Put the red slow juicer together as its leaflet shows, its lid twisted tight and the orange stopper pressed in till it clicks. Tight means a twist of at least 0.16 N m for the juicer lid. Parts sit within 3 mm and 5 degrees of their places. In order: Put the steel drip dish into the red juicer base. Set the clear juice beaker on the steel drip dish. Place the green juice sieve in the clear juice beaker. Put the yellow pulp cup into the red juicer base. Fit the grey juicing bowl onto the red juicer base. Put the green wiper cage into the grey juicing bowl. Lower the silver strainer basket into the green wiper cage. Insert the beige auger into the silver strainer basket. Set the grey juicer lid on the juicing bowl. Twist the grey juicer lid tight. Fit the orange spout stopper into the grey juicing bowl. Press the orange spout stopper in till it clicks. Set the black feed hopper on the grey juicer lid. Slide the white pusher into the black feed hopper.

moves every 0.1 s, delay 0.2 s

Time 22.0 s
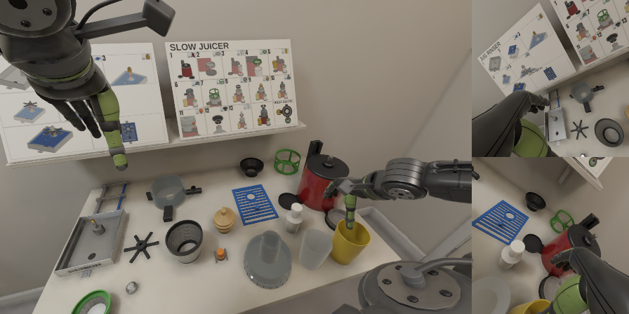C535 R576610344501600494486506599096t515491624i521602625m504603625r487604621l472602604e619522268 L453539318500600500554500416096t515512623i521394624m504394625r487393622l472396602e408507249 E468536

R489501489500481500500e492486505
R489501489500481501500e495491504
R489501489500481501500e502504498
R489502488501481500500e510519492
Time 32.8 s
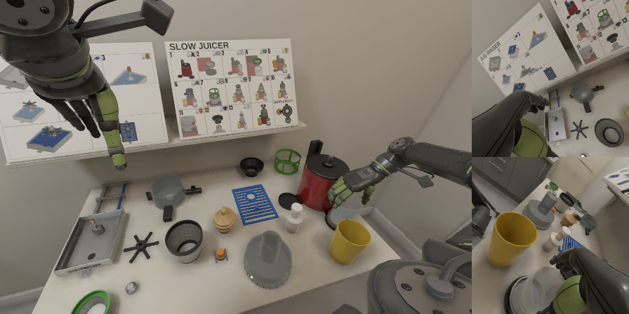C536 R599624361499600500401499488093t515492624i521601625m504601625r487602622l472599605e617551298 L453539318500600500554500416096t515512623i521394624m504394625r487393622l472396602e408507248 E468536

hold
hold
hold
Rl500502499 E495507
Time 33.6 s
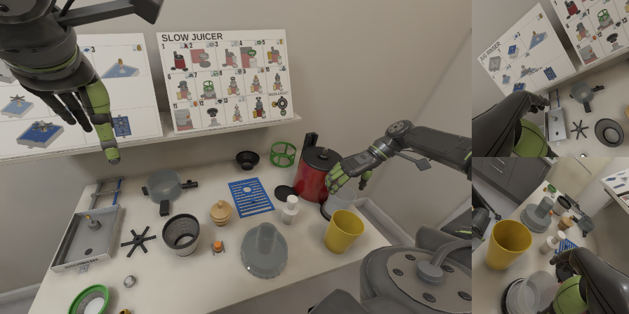C538 R593617366499600500401499484093t515492624i521600625m504601625r487602622l472600605e615549302 L449538316500600500557500418096t515512623i521394624m504394625r487393622l472396602e407506245 E466539

R500498499
hold
hold
hold
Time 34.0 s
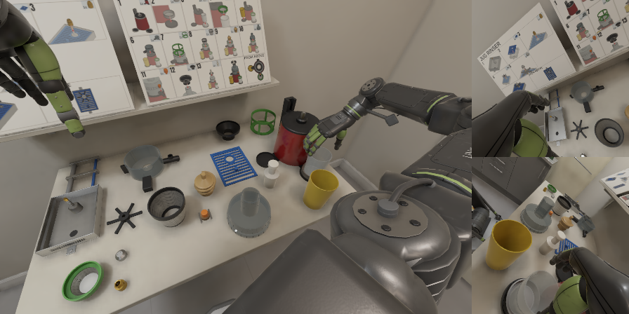C546 R579615376499600500403499474093t515492624i521600625m504601625r487602622l472601604e607547314 L441536312500600500565500424096t515512623i521394624m504394625r487393622l472396602e406503237 E460546

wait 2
R490496494t500494498i500506498m500506499r500506500l500505497
R480493489501499499500
R471491484m500505500
R464490480500499499500l499502499
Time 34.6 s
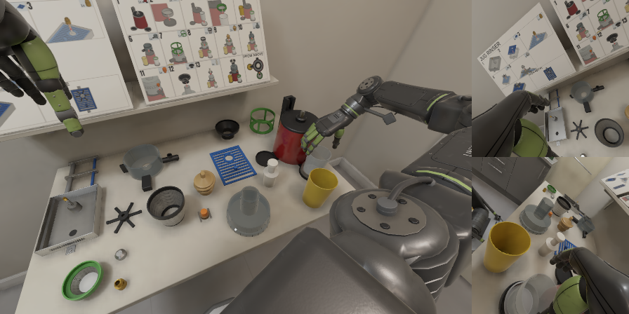C546 R577614375499600500403499474095t515491624i521601625m504602625r487603622l472601604e607546314 L441535312500600500565500424096t515512623i521394624m504394625r487393622l472396602e406503237 E460546

R458490477i500501500
R455491476500498500500
R453492475500498500500
R452493475500498500500
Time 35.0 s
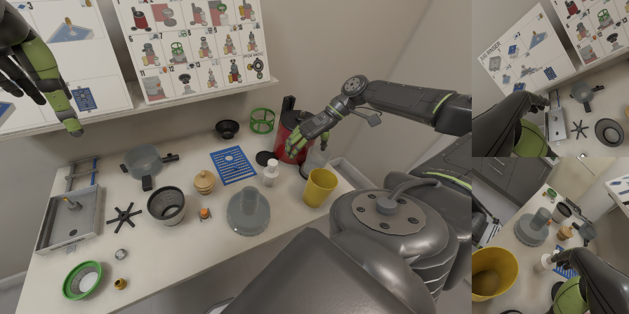C546 R560610366500600501404501472096t515487622i521607623m504607625r487608621l472605602e610544310 L441535312500600500565500424096t515512623i521394624m504394625r487393622l472396602e406503237 E460546

R453494476
R453494476500499500500
R453495475500498499500
R453497475
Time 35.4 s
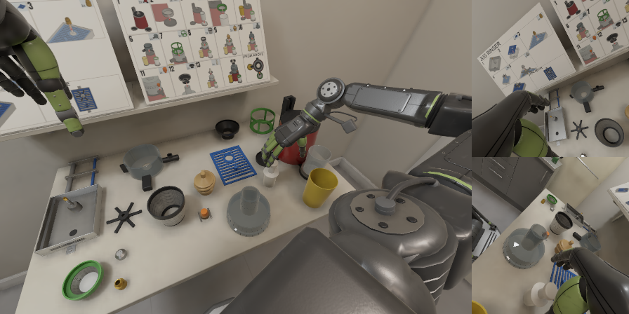C546 R541608357501600501405501470096t515486622i521607624m504607625r487608621l472605602e609544311 L441535312500600500565500424096t515512623i521394624m504394625r487393622l472396602e407503237 E460546

R452498476500499500500
R452499476500499500500
R453500475501499500500
R453501474501499500500
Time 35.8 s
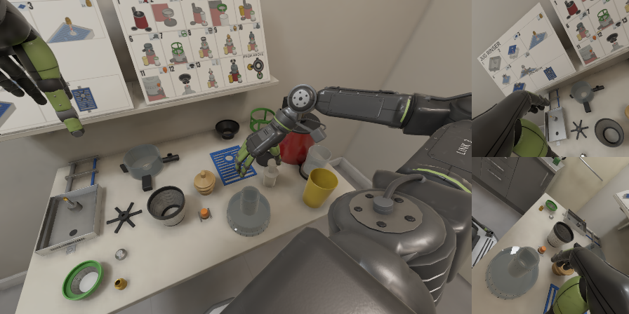C546 R518607345502600501405502468096t515486622i521607624m504607625r487608621l472605602e604547319 L441535312500600500565500424096t515512623i521394624m504394625r487393622l472396602e407503237 E460546

R453502474500499500500
R453503474500499501500e467515528
R454504475500499501500
R454505474
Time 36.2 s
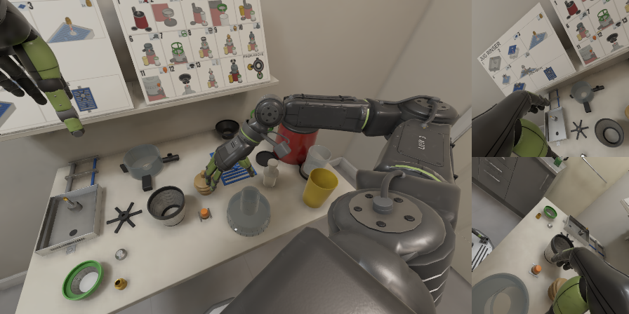C546 R499608335503600501406503466096t515486622i521607624m504607625r487608621l472605602e593555331 L441535312500600500565500424096t515512623i521394624m504394625r487393622l472396602e407503237 E460546

R455508473500499500500
R455508474
R455509474e451514516
R455509473
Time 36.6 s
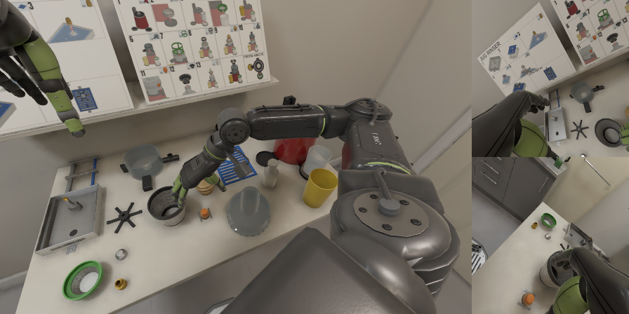C546 R477612323503600500407503464096t515486622i521607624m504607625r487608621l472605602e574563342 L441536312500600500565500424096t515512623i521394624m504394625r487393622l472396602e407503237 E460546

R456510473500499501500
R456511473
R456512473
R456512473500500502500
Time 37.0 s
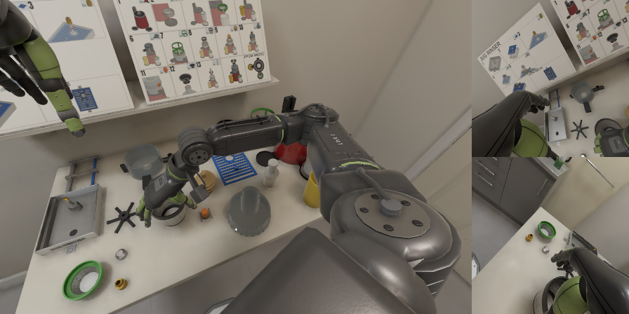C546 R457617311503600500407503463096t515486622i521607624m504607625r487608621l472605602e551569347 L441536312500600500565500424096t515512623i521394624m504394625r487393622l472396602e407503237 E460546

R456513473
R457513474e452510488
R456513473500499501500
R456513474
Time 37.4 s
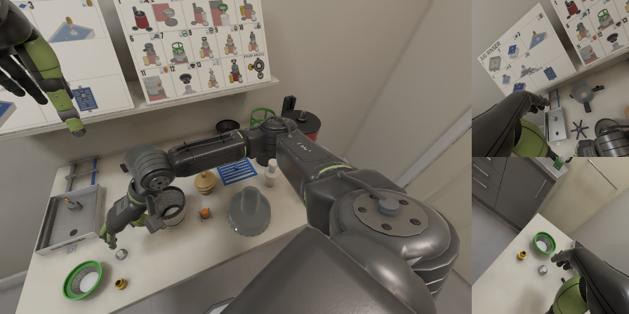C546 R438623299502600500407502463096t515486622i521607624m504607625r487608621l472605602e529576345 L441536312500600500565500424096t515512623i521394624m504394625r487393622l472396602e408503237 E460546

R456514473
R458513475
R463512478
R470510482500499501500
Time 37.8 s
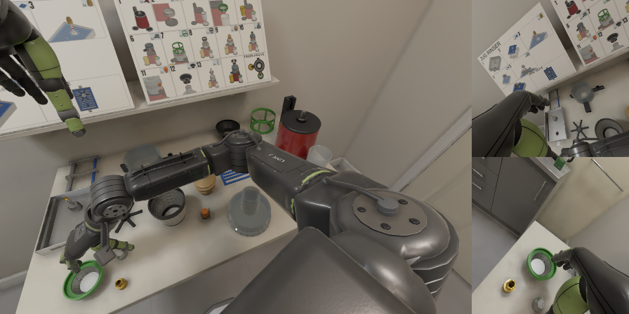C546 R421628289502600499407501462096t515486622i521607624m504607625r487608621l472605602e508580336 L441535312500600500565500424096t515512623i521394624m504394625r487393622l472396602e408503237 E460546

R479507487
R486504492
R494502496
R499500499
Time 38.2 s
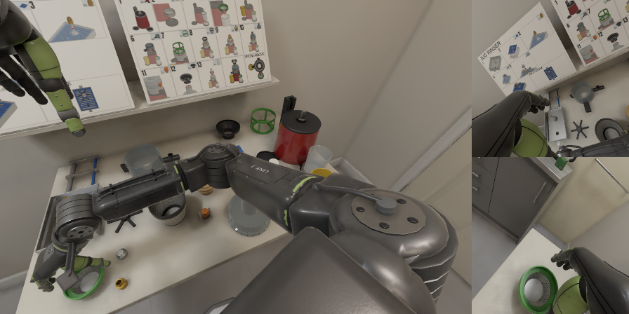C546 R407633281502600499408501461096t515486622i521607624m504607625r487608621l472605602e495582327 L441535312500600500565500424096t515512623i521394624m504394625r487393622l472396602e408503238 E460546

hold
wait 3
R502499500
R503499500
hold
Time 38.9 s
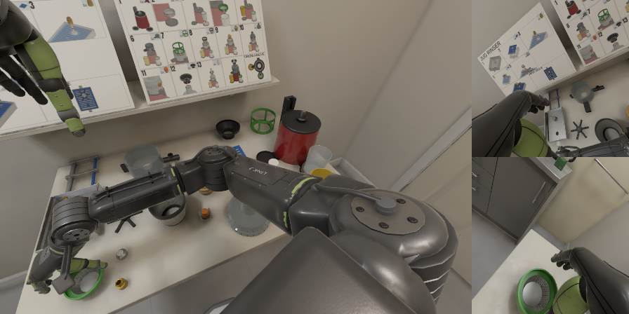C546 R405634280501600499408501461096t515486622i521607624m504607625r487608621l472605602e494583325 L441536312500600500565500424096t515512623i521394624m504394625r487393622l472396602e408503238 E460546

hold
hold
R501505498
R501511497500500501500
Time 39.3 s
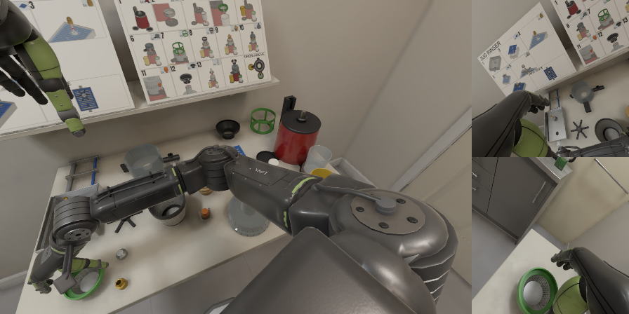C546 R406634280501600499408501461096t515486622i521607624m504607625r487608621l472605602e494583326 L441535312500600500565500424096t515512623i521394624m504394625r487393622l472396602e408503238 E460546

R501514498e501505498
R501514499
R501511499
R501509499
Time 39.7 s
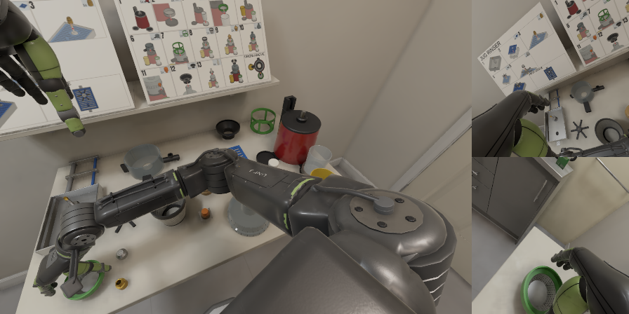C546 R406639279500600500408500461096t515486622i521607624m504607625r487608621l472605602e495585325 L441535312500600500565500424096t515512623i521394624m504394625r487393622l472396602e408503238 E460546

hold
hold
hold
Rt500512502i500489502m500488500r500487500l501491505
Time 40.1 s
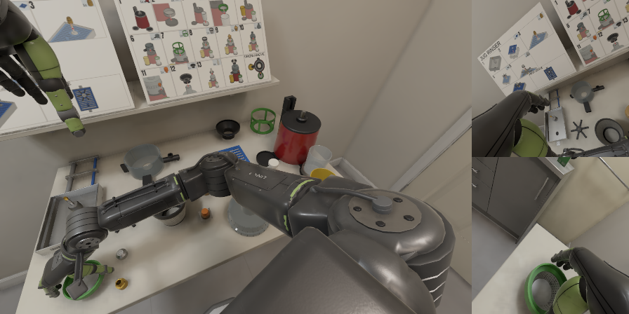C546 R406642279500600499408500461096t515486622i521607624m504607625r487608621l472605602e495586324 L441535312500600500565500424096t515512623i521394624m504394625r487393622l472396602e408503238 E460546

hold
Ri500492501m500488500r500488500l501491504
Rt500513500i500487500m500488500r500488500l500490504
Rt500503500i500499500m500499500r500496500l500497501
Rt500508501i500499500m500499500
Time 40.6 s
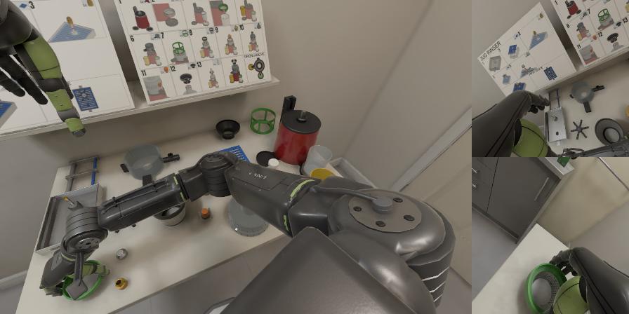C546 R406642279500600499408500461085t515497624i521597625m504597625r487595622l473596607e495586324 L441535312500600500565500424096t515512623i521394624m504394625r487393622l472396602e408503238 E460546

Rt499513502i500498501r500503500
Ri500495501m500497500r501500500
Rt500513501i500492501m501494500r501497500l500498501
Rm501493500r500497500
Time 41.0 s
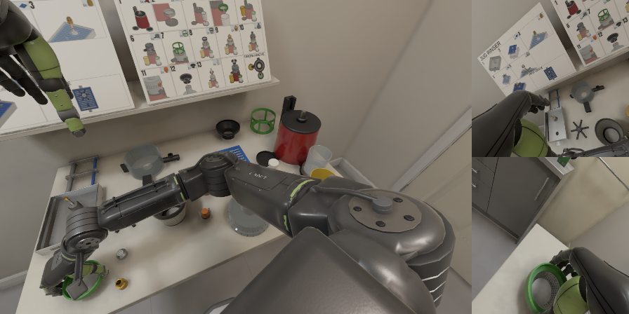C546 R406642279500600499408500461082t515499625i521596625m504597625r487592622l473593608e495586324 L441535312500600500565500424096t515512623i521394624m504394625r487393622l472396602e408503238 E460546

R501498499
R501496499i499493501m500494500
R501491500
R501486500
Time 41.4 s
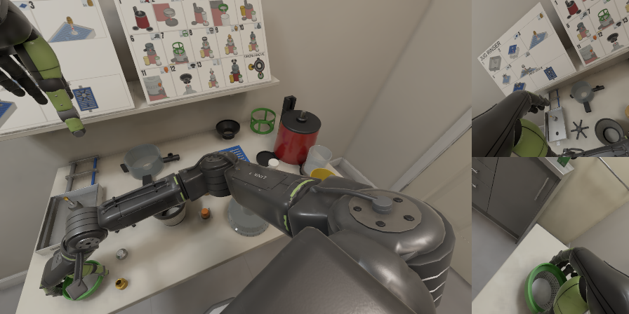C546 R406642279500600499408500461082t515499624i522595625m504596625r487591622l472591609e495586324 L441535312500600500565500424096t515512623i521394624m504394625r487393622l472396602e408503238 E460546

R501482499
R501481499
R501486500
R501493500
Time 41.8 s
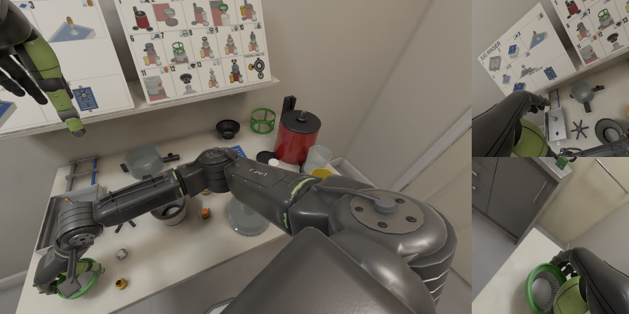C546 R406636279500600499408500461082t515499624i521595625m504596625r487591622l473591609e495584325 L441535312500600500565500424096t515512623i521394624m504394625r487393622l472396602e408503238 E460546

hold
hold
R509495504
R519490509500501500500
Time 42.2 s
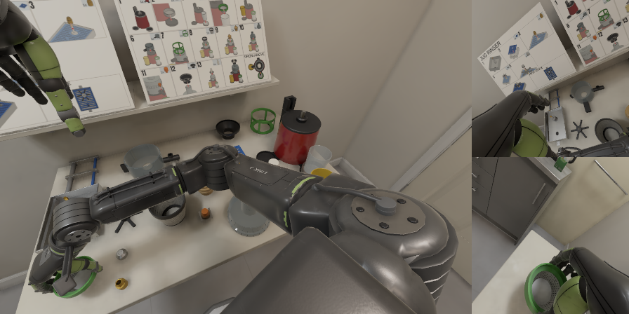C546 R406633279500600499408500461082t515499624i521595625m504596625r487591622l473591609e494582326 L441535312500600500565500424096t515512623i521394624m504394625r487393622l472396602e408503238 E460546

R529485514
R536482517
R541480519500501500500e536489525
R545479520e540487525
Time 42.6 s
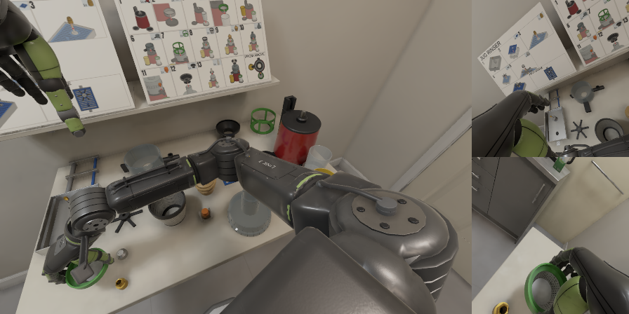C546 R413630283500600499407500462082t515499624i521595625m504596625r487591622l473591609e501582331 L441535312500600500565500424096t515512623i521394624m504394625r487393622l472396602e408503238 E460546

R547480522e544486523
R546481521500501499500
R546481522
R546482522500501499500
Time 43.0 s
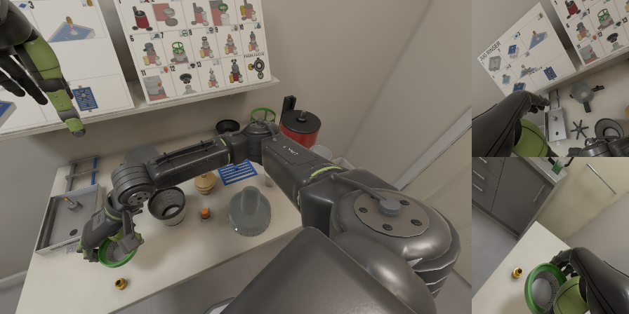C546 R434620294499600500407499463082t515499624i521595625m504596625r487591622l473591609e518577342 L441536312500600500565500424096t515512623i521394624m504394625r487393622l472396602e408503237 E460546

R547483522
R547484523
R546485523500501499500
R546486523
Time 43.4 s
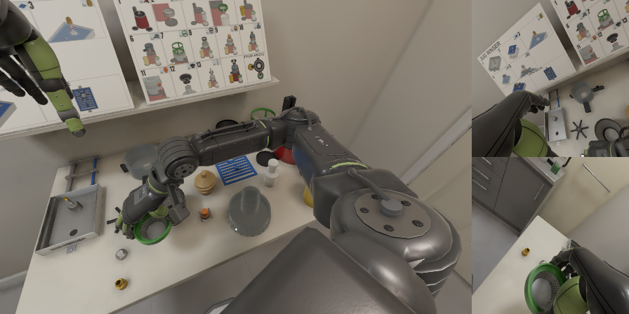C546 R451614303500600500406499465082t515499624i521595625m504596625r487591622l473591609e541571347 L441536312500600500565500424096t515512623i521394624m504394625r487393622l472396602e408503237 E460546

R546486523
R546487523500501499500
R546488524
R546489524
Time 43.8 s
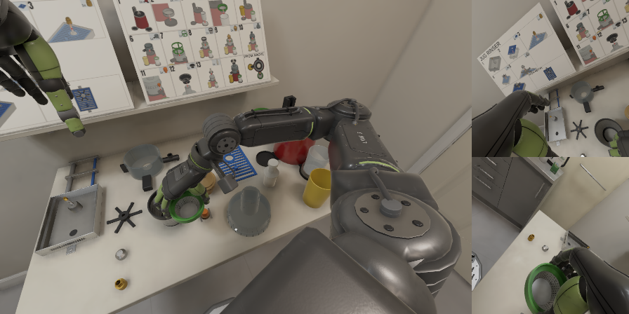C546 R474607315500600500406500466082t515499624i521595625m504596625r487591622l473591609e566564345 L441536312500600500565500424096t515512623i521394624m504394625r487393622l472396602e407503237 E460546

R547490524
R546491524499501499500
R546492525
R546493525500501500500
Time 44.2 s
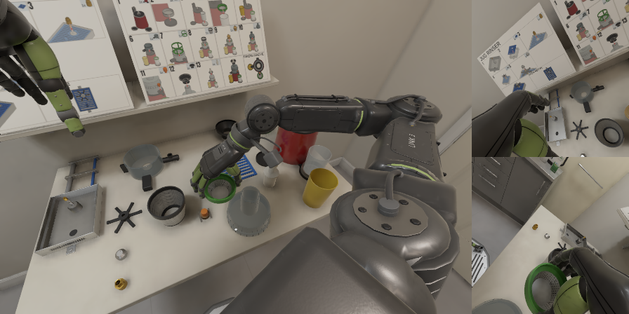C546 R494603326500600500405500467082t515499624i521595625m504596625r487591622l473591609e589556334 L441536312500600500565500424096t515512623i521394624m504394625r487393622l472396602e407503237 E460546

R546496525
R547498524500501499500e524488470
R547499524500501499500
R546499525500501500500
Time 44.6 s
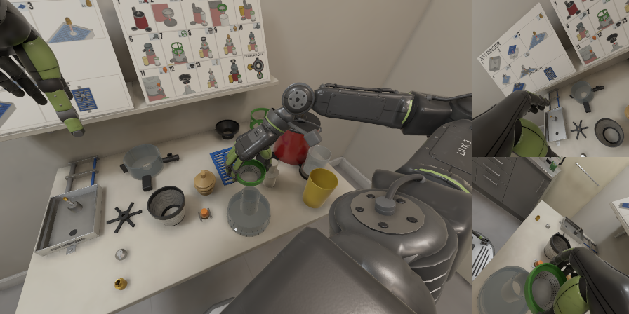C546 R515601338500600500405500469082t515499624i521595625m504596625r487591622l473591609e604548320 L441536312500600500565500424096t515512623i521394624m504394625r487393622l472396602e407503237 E460546

R547501525
R546502524500501500500
R546503525
R546504525500501499500
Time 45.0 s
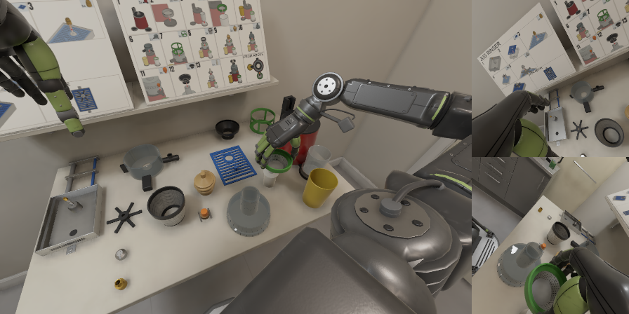C546 R533601349499600500404499470082t515499624i521595625m504596625r487591622l473591609e610544309 L441536312500600500565500424096t515512623i521394624m504394625r487393622l472396602e407503237 E460546

R546505525500501499500
R546506525
R545508525501501500500
R543509525
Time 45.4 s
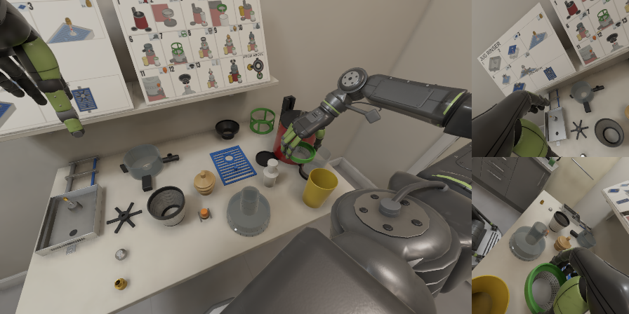C546 R556604362499600500404499472082t515499624i521595625m504596625r487591622l473591609e612543306 L441536312500600500565500424096t515512623i521394624m504394625r487393622l472396602e406503237 E460546

R537509522500501499500
R529507517t499513501i500493501r501498500
R521506512
R514504508
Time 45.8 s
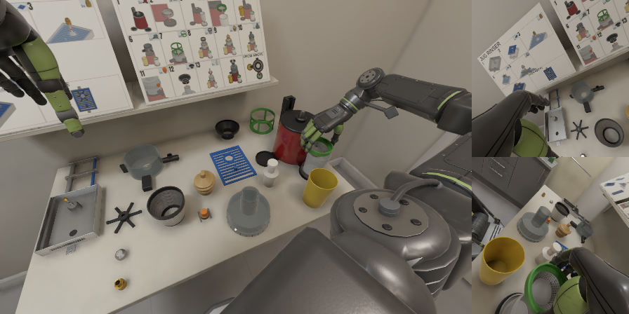C546 R574608372499600500404499474082t515499624i521595625m504596625r487591622l473591609e610545310 L441536312500600500565500424096t515512623i521394624m504394625r487393622l472396602e406503237 E460546

R507501504
hold
hold
hold
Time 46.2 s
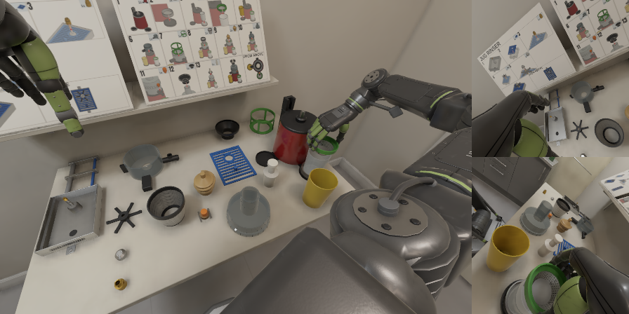C546 R580610376500600500404500474082t515499624i521595626m504596625r488591621l473591609e608546313 L441536312500600500565500424096t515512623i521394624m504394625r487393622l472396602e406503237 E460546

hold
hold
R499498498
R498498497
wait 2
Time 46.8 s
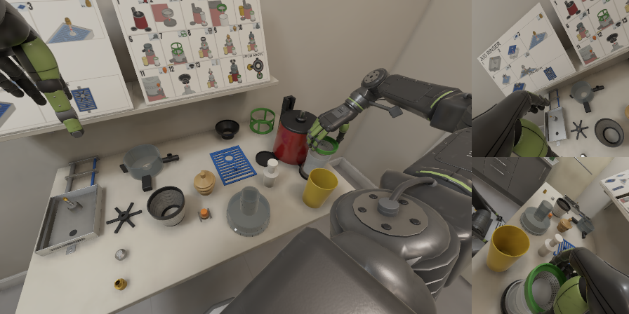C546 R579610376500600500404500474082t515499624i521595626m504596625r488591621l473591609e608546313 L441536312500600500565500424096t515512623i521394624m504394625r487393622l472396602e406503237 E460546

R500499499
hold
R499501500
R499502501
R499503500
R500505499
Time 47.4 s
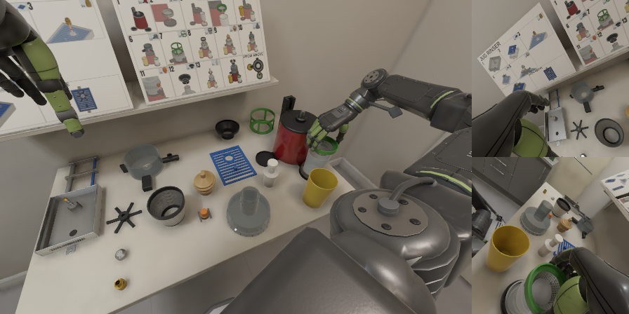C546 R579610375500600500404500474082t515499624i521595626m504596625r488591621l473591609e608546313 L441536312500600500565500424096t515512623i521394624m504394625r487393622l472396602e406503237 E460546

R500508498
R500509499t501513501i500494501r499498500
R499508499
R499507499
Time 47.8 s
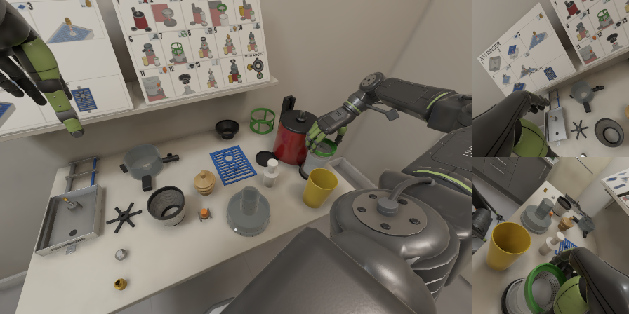C546 R579613376500600500404500474082t515499624i521595626m504596625r488591621l473591609e607547314 L441536312500600500565500424096t515512623i521394624m504394625r487393622l472396602e406503237 E460546

R499506498
R500505498
R500503499500501501500
R500502499
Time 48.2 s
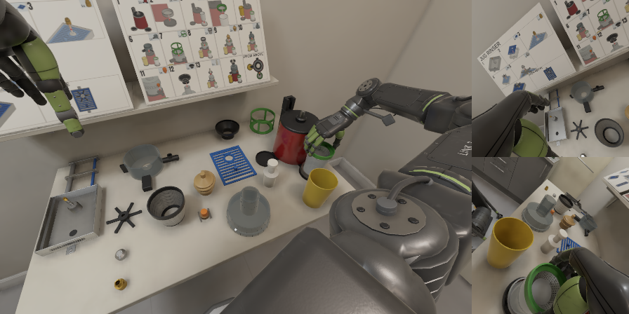C546 R579617376500600500404500474082t516499624i521595626m504596625r487590621l473591609e607547315 L441536312500600500565500424096t515512623i521394624m504394625r487393622l472396602e406503237 E460546

hold
hold
Rt499509501i500495501m500496501
Rt500503500i500498500m500499500r500499500
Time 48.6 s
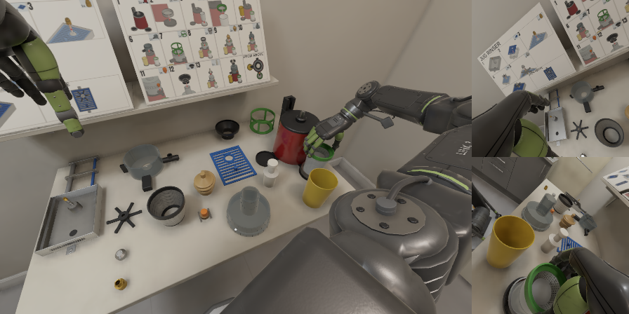C546 R579619376499600500403499474082t516498624i521595626m504596625r487590621l473591609e607547315 L441536312500600500565500424096t515512623i521394624m504394625r487393622l472396602e406503237 E460546

Rt500499500i500501500m500501500r500501500l500501500
Rt500497500i500503500m500503500r500504500l500503499
Rt500495500i500505500m500505500r500506500l500505498
Rt500491499i500506500m500509500r500512500l501509496
Rt500494499i500506499m500507500r501509500l500508496
Rm500504500r501508500l499508496
Rr501504500
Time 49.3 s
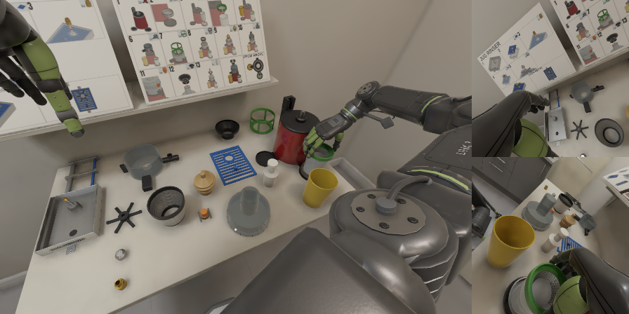C546 R579619376499600500403499474091t516494624i521600626m504600625r487595622l472594607e606547315 L441536312500600500565500424096t515512623i521394624m504394625r487393622l472396602e406503237 E460546

Rl499504498
Rr500501500
hold
hold
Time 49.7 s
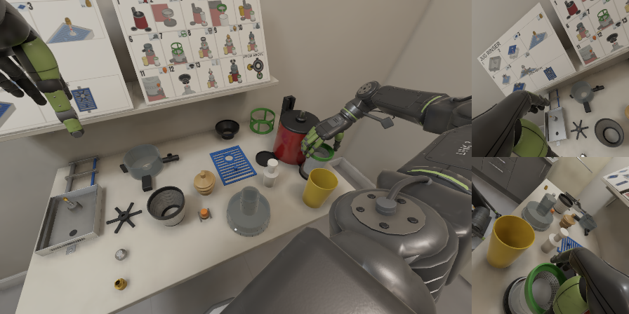C546 R579619376499600500403499474096t516489623i521605625m504606625r488606622l472604603e606547315 L441536312500600500565500424096t515512623i521394624m504394625r487393622l472396602e406503237 E460546

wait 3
R499498499
R499492499
R500486498
R500482498
R499482498
R500488499
